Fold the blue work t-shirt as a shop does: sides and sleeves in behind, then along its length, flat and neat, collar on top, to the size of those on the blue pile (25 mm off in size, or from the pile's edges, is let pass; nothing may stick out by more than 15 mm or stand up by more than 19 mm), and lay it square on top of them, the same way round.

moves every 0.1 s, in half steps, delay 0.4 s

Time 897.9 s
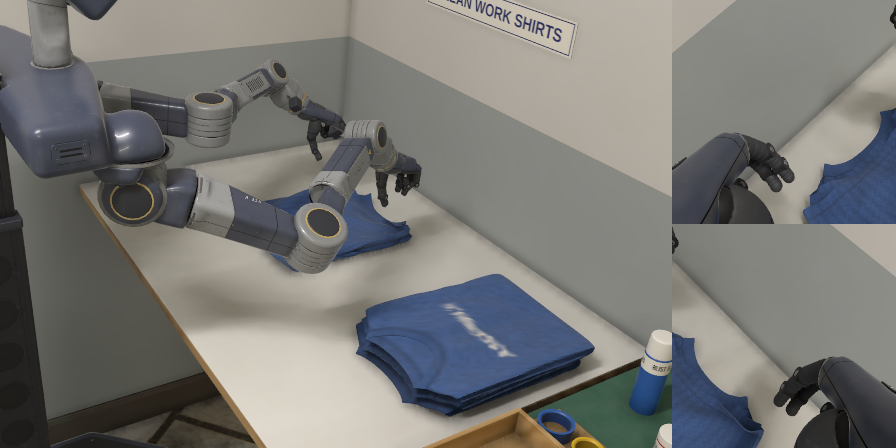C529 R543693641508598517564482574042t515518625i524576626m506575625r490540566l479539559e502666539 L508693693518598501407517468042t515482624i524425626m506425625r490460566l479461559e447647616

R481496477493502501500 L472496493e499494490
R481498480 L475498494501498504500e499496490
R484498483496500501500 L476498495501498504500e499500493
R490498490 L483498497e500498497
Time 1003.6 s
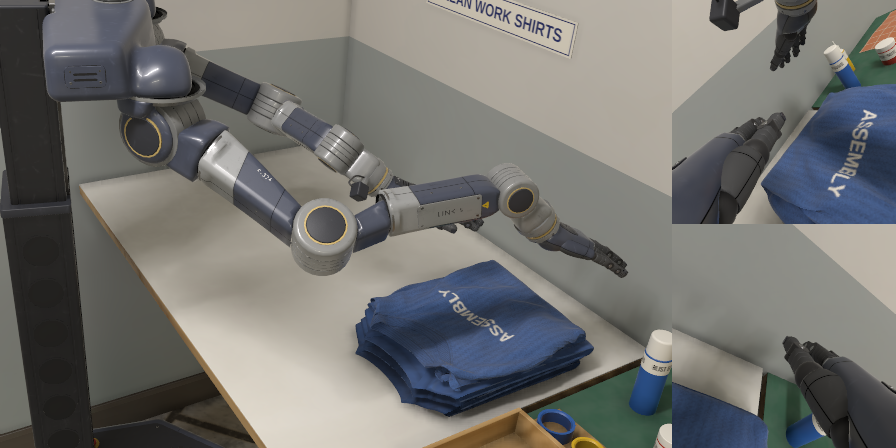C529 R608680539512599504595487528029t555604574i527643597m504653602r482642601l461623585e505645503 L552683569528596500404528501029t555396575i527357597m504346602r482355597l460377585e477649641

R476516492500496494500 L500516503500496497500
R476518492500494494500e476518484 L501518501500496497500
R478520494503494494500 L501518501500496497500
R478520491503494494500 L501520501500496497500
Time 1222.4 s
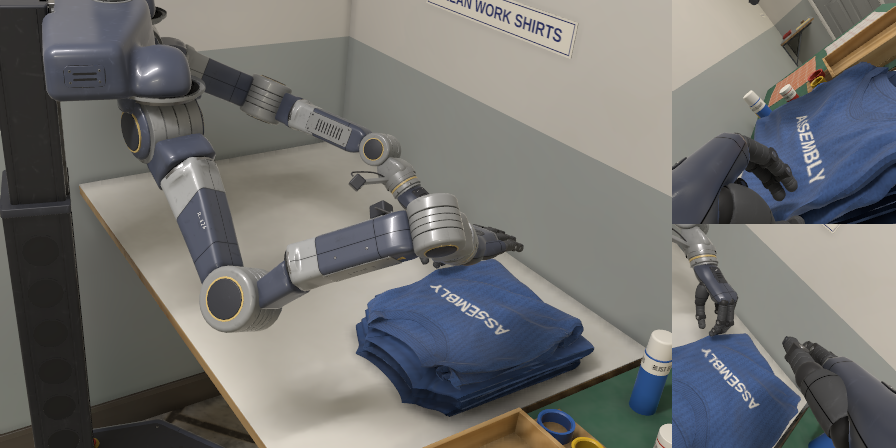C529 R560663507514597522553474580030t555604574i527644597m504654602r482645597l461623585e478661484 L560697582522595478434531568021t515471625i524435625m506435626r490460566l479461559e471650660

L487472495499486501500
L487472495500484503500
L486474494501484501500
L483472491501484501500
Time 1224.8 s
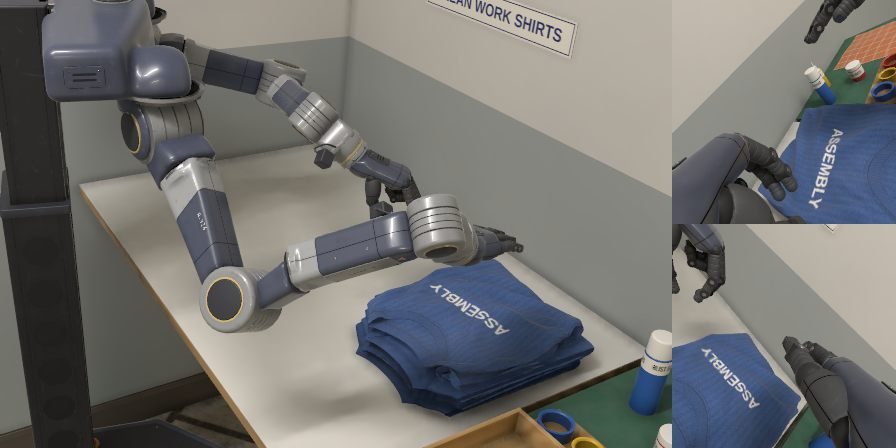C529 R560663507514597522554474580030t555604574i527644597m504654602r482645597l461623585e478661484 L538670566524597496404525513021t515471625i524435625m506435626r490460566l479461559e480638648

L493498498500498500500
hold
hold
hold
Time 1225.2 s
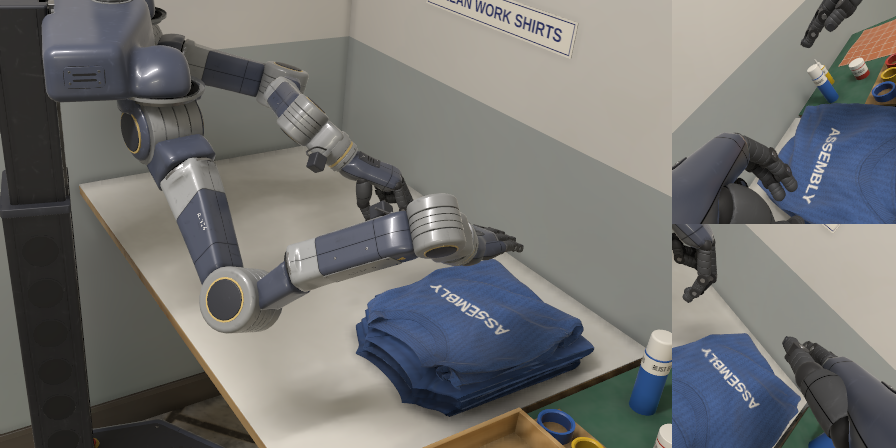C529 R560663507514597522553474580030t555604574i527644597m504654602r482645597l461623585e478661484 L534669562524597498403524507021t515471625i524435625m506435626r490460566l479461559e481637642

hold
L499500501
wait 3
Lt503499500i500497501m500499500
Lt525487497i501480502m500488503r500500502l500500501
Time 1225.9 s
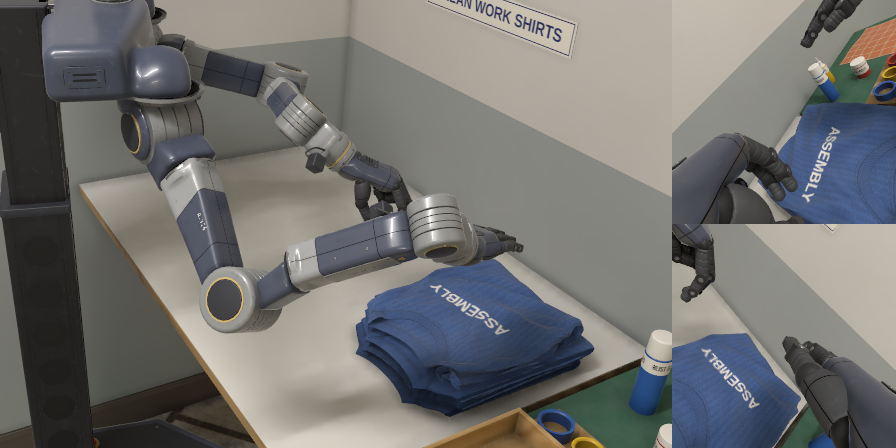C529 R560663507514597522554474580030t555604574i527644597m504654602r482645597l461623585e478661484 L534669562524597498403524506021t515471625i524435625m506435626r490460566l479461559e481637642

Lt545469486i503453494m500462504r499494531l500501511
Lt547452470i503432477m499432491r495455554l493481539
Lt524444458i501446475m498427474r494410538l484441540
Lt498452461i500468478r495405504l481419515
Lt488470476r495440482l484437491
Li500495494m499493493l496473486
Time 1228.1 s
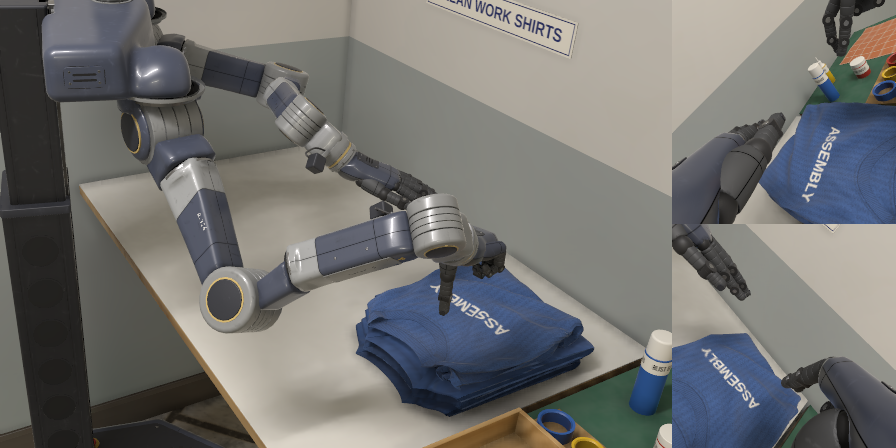C529 R560664507514597522554474580096t516490624i523602626m506606625r490540567l479539561e478661484 L534670562524597498403524506028t555396575i527358599m504347602r483356598l460377585e481637642

R499514501501502499500t500512500i500487500m500488500
R499516501t500510500i500488500m500488500
R497518500t500509500i500488500m500488500
R497518500501500499500t500509500i500488500m500488500
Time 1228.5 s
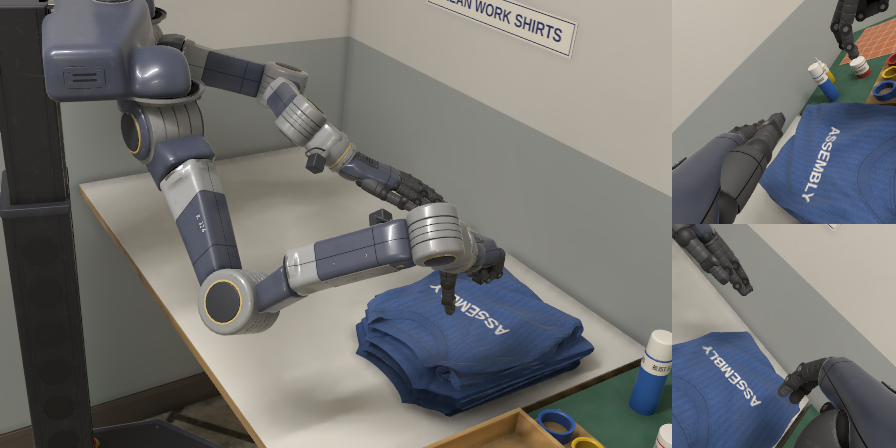C529 R560666507515596522553473580064t515508625i523587625m506588625r490540566l479539560e477663485 L534670562524597498403524506028t555396575i527358599m504347602r483356598l460377585e481637642

R499518499t500509500i500495500m500495500
R500520500t500504500i500496500m500495500
R499522501501500499500t500501499m500498499
R499522501t501509497i499493498m500493498r500500498l500501498
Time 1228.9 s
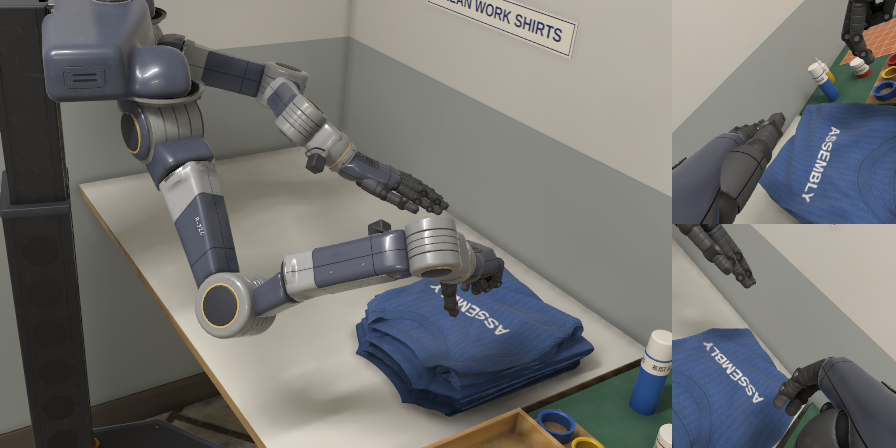C529 R561670507515596523554472580036t515521625i524572625m506573625r490540566l479539560e476665486 L534670562524597498403524506028t555396575i527358599m504347602r483356598l460377585e481637642

R499520499501500499500t500503499i500498499m500499499r500500499l500500499e493504501
R499520501t501510498i499496499m500496499r500500498l500500498e493504501
R499522501501502499500t501513496i499495498m500495498r500500497l500500497
R499522501t501514495i499493498m500493498l501500497
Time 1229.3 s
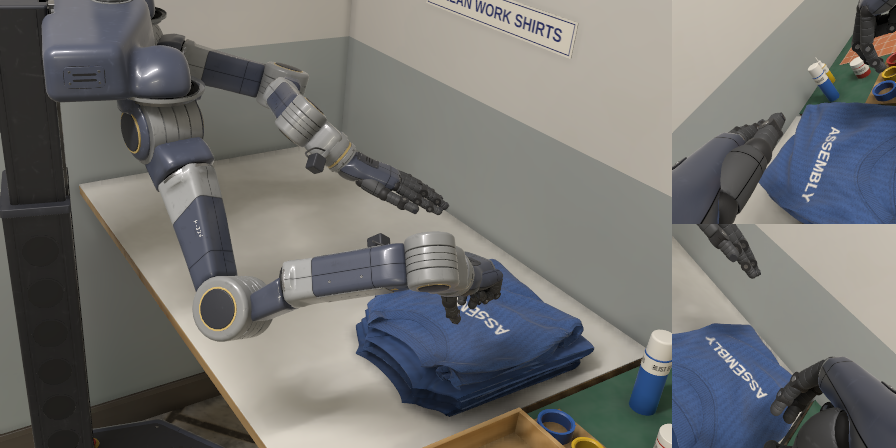C529 R561675507516596524554471579022t515528625i524565626m506566625r490540566l479539560e475667488 L534670562524597498403524506028t555396575i527358599m504347602r483356598l460377585e481637642

R499522499501500499500t499492503i501504502m500503502r500500502l500500502
R500522500501500499500r500500502l500500503
R499522501
R499522501501502499500i500502500r500500501
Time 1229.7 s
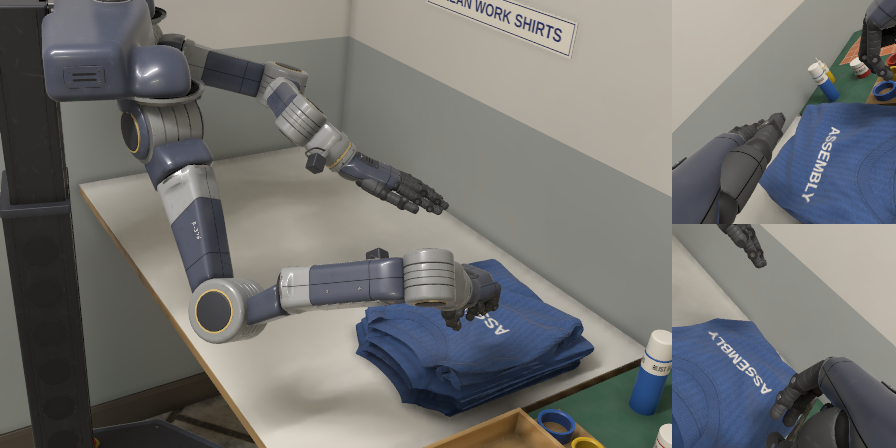C529 R561680507517595525554470579007t516538622i523559624m506561623r490540564l479539558e473669489 L534670562524597498403524506028t555396575i527358599m504347602r483356598l460377585e481637642

R499522501503502497500t500498500
R499522501
R499520501503500497500
R499520501503500497500
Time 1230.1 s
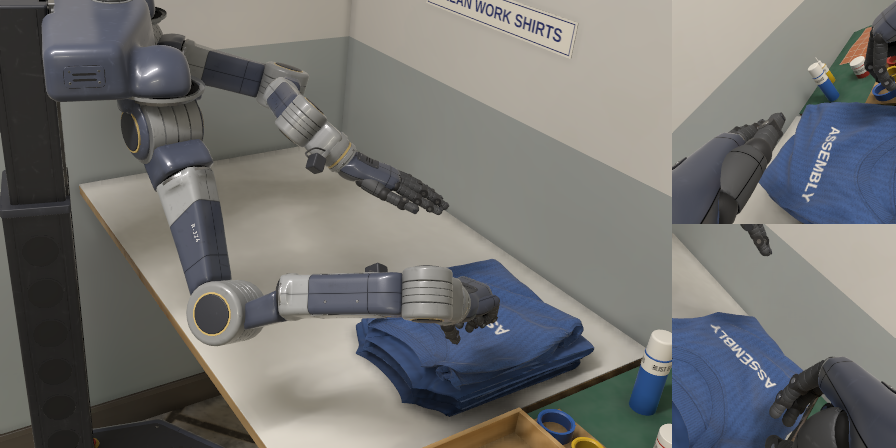C529 R562686507518595526554469578016t515532625i524563626m506563625r490540565l478539559e472671490 L534670562524597498403524506029t555396575i527358599m504347602r483356598l460377585e481637642

R499520501503502497500
R500520503
R500518503503502497500
R500518503
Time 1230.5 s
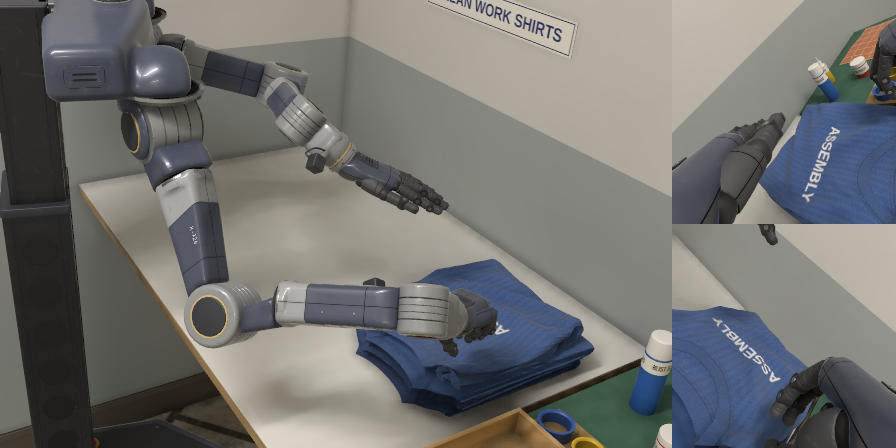C529 R562691507519594528554466577018t515530625i524563625m506564625r490540566l478539559e471673492 L534670562524597498403524506029t555396575i527358599m504347602r483356598l460377585e481637642

R499518501501500499500
R500514503
R498514504
R498512504
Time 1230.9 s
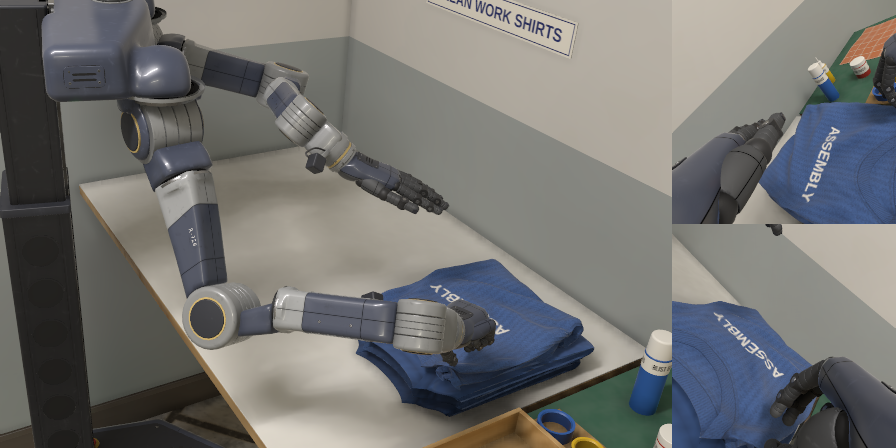C529 R563695507521593530554463576018t515530625i524563625m506564625r490540566l478539559e470675494 L534670562524597498403524506029t555396575i527358599m504347602r483356598l460377585e481637642

R498512504 Li500499498
R500510503
R500508503 Li500498497
Li500497497
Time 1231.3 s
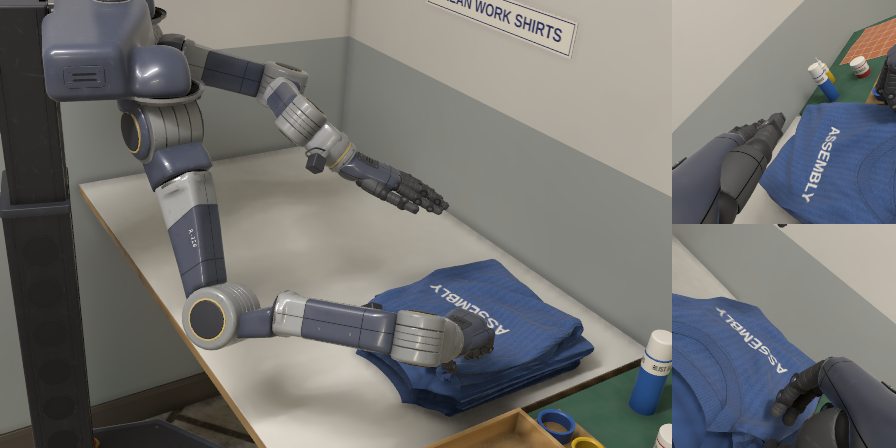C529 R563699507522593531554463575018t515530625i524563625m506564625r490540566l478539559e470676495 L534670562524597498403524506029t555396575i527358599m504347602r483356598l460377585e481637642

hold
hold
R497500503497500503500t500506500i500495500m500495500 Li500498497
R498502504494500503500 Li500499499
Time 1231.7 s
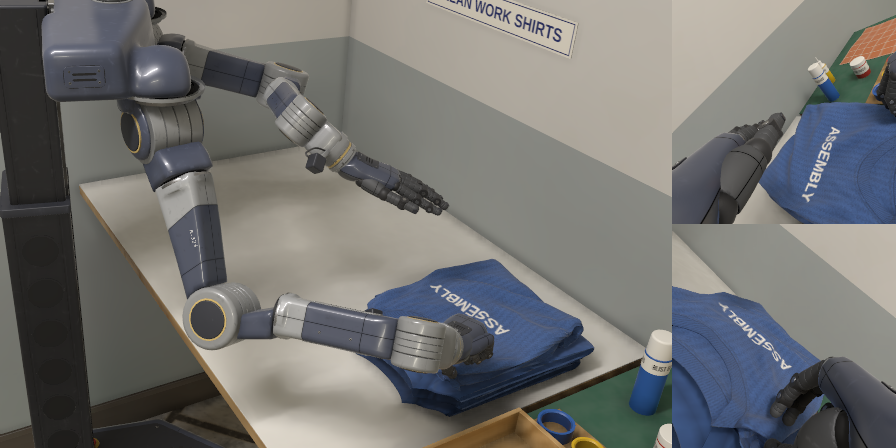C529 R563702508522593530554463575018t515530625i524563625m506564625r490540566l478539559e470676495 L534670562524597498403524506028t555396575i526359600m504347602r483356598l460377585e481637642

R501502504496500501500i500495500m500495500 Li500501500
R500502503t500505500i500495500m500494500 Li500501501
R499502501503500497500t500505500i500495500m500495500
R497502500507500496500t500505500i500495500m500494500
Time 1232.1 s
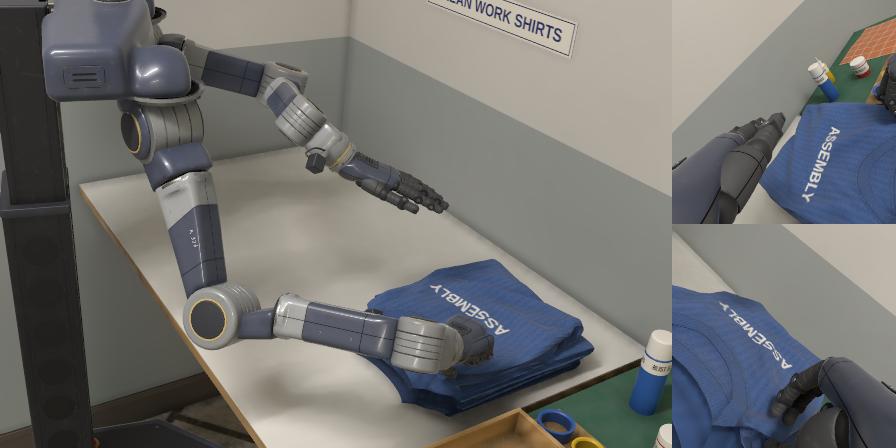C529 R563702508521593530554464576017t515531625i524563625m506563625r490540566l478539559e470676495 L534670562524597498403524506029t555396575i527356597m504347602r483356598l460377585e481637642

R497502500507500496500t500506500i500494500m500494500
R497500500506500495500t500507499i500494499m500494499
Rt500508499i500493498m500493499
Rt500512496i498493498m499494497
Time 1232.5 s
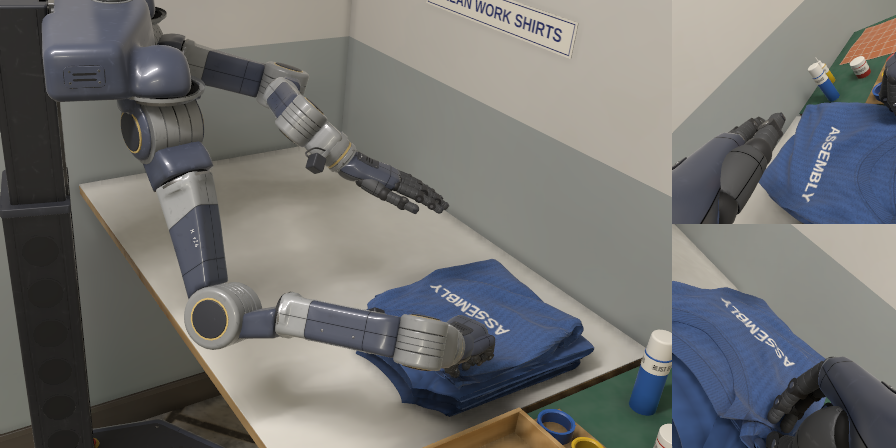C529 R564703508521593529554464576003t515538625i524556626m506556626r490540566l478539559e470676496 L534670562524597498403524506029t555396575i527356597m504347602r483356598l460377585e481637642

Rt502527489i496487495m498487493r500500498l501500498
Rt504541479i493480491m497481488r500500497
Rt506544476i493479490m498479487l501500497
Rr500500497
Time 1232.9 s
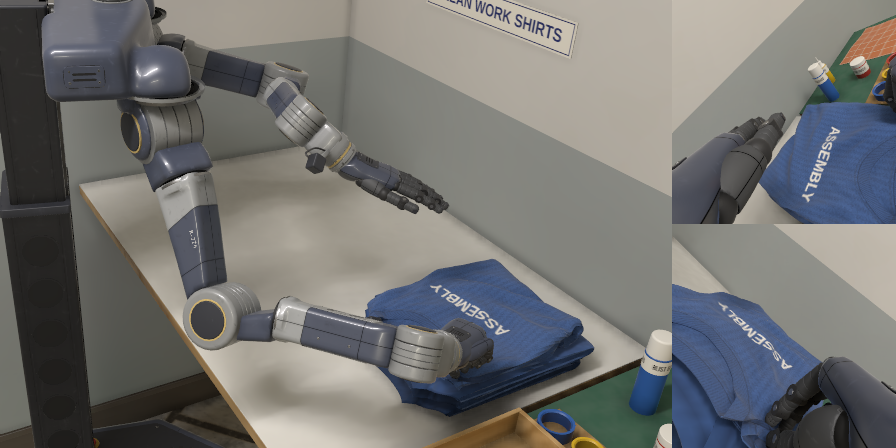C529 R564704508524591533553460574000t515538626i525552626m507552627r490540566l478539559e470677496 L534670562524597498403524506029t555396575i527356597m504347602r483356598l460377585e481637642

R496498501r500500497l501500498
R494496500l500500498
R494496500r500500497l500500498
R496496498l500500498
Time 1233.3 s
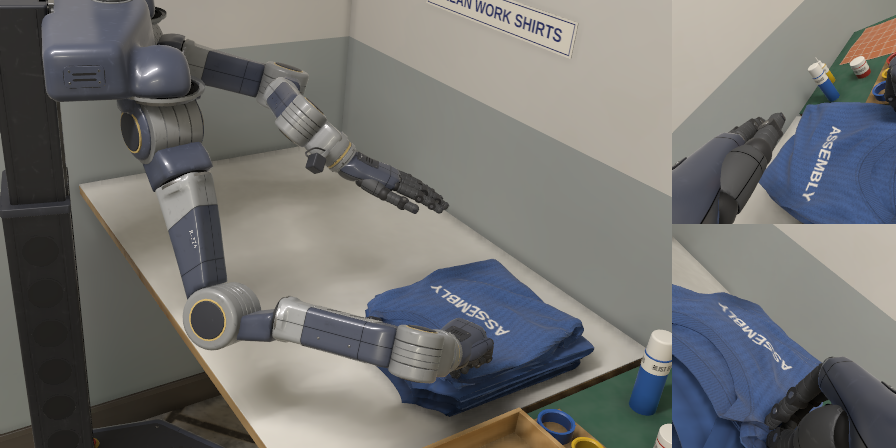C529 R564704508524591533553460574000t515538626i524550626m506550626r490540563l479539557e470677496 L534670562524597498403524506029t555396575i527356597m504347602r483356598l460377585e481637642

R496496498r500501497l500501498e497496491
R496496498l500501498
R494498497
R493498498r499501499l500501499
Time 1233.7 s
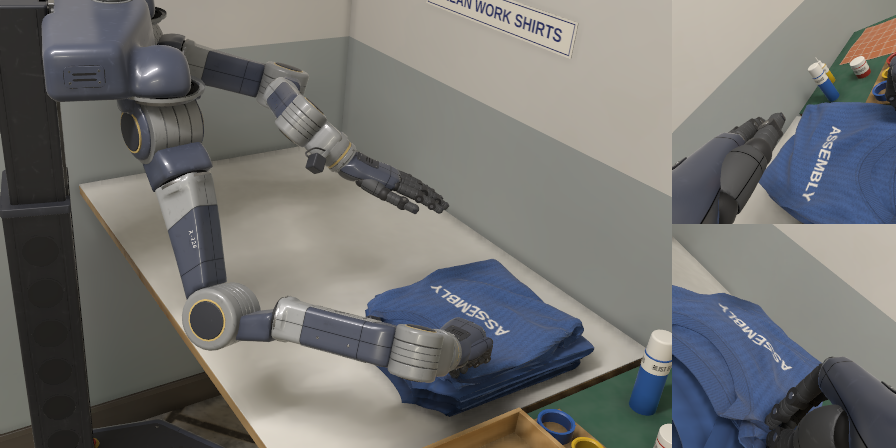C529 R563703508524591533553460574000t515538626i524550626m506550626r491540560l479539555e470677496 L534670562524597498403524506029t555396575i527356597m504347602r483356598l460377585e481637642

R493498498l500501499
R494498497r499501499
R494498497r500501499l500501499
R494498497
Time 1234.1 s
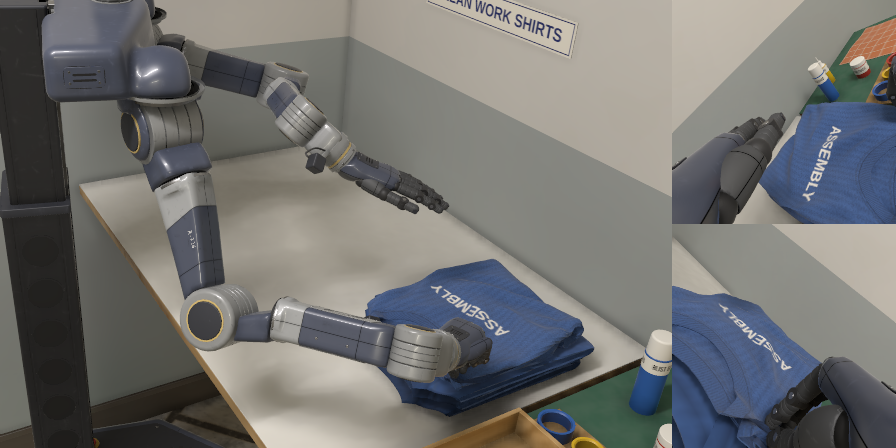C529 R563703507523592533553460574000t515538626i524550626m506550626r491541557l479540552e469676495 L534670562524597498403524506029t555396575i527356597m504347602r483356598l460377585e481637642

R494498497r500501499
hold
R494498500
R496498501
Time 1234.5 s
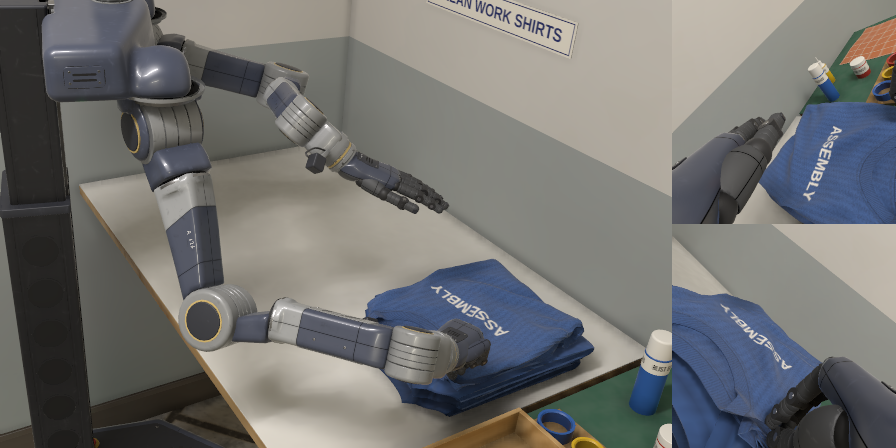C529 R562703506524591533553460574000t515538626i524550626m506550626r490542556l478541551e468677495 L534670562524597498403524506029t555396575i527356597m504347602r483356598l460377585e481637642

hold
hold
R497498500
R496498498
